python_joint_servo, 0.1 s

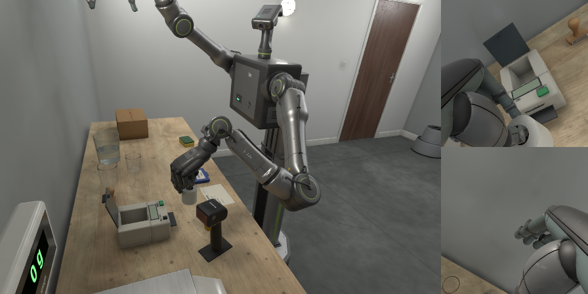R joints 119 5 38 13 -116 28, 708 57 704, 0 0 -100, 100 0 0, 114, tips 18 -13 147, 25 124 148, 5 125 149, -15 125 145, -33 123 122. L joints 16 51 130 41 -98 39, 545 425 157, 0 -1 -100, -99 -11 0, 1, tips 18 -43 148, 19 -70 149, 8 -54 75, -12 -50 67, -26 -49 61. Torso joints 822. Camera 714 1133 664, -34 -84 -43, -93 35 6
right.servo_j([2.084, 0.091, 0.662, 0.222, -2.020, 0.493])
right.gripper.move(0.114)
right.move_thumb(0.018, -0.013, 0.147)
right.move_index(0.025, 0.124, 0.148)
right.move_middle(0.005, 0.125, 0.149)
right.move_ring(-0.015, 0.125, 0.145)
right.move_little(-0.033, 0.123, 0.122)
left.servo_j([0.282, 0.892, 2.264, 0.724, -1.713, 0.676])
left.gripper.move(0.001)
left.move_thumb(0.018, -0.043, 0.148)
left.move_index(0.019, -0.070, 0.149)
left.move_middle(0.008, -0.054, 0.075)
left.move_ring(-0.012, -0.050, 0.067)
left.move_little(-0.026, -0.049, 0.061)
torso.move(0.822)

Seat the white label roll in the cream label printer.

right.servo_j([2.084, 0.091, 0.665, 0.223, -2.023, 0.494])
left.servo_j([0.430, 0.740, 2.096, 0.529, -1.832, 0.645])
left.gripper.move(0.000)
left.move_thumb(0.020, -0.056, 0.143)
left.move_index(0.021, -0.058, 0.145)
left.move_ring(-0.013, -0.050, 0.066)
left.move_little(-0.025, -0.049, 0.061)
